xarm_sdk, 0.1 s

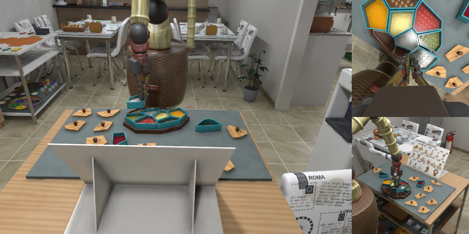R 443 -14 115, -1 1 -100, 67 -74 -1, 3. Base. Camera 1496 195 599, -87 -4 -48, -7 100 3
arm.set_servo_cartesian([443.4, -13.9, 114.6, -179.2, -0.1, 42.4])
arm.set_gripper_position(19)
base.move(0.0, 0.0, 0.0)

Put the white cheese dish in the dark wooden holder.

arm.set_servo_cartesian([444.0, -24.7, 111.8, -179.8, 0.2, 45.0])
arm.set_gripper_position(0)
base.move(0.2, 0.0, 0.0)
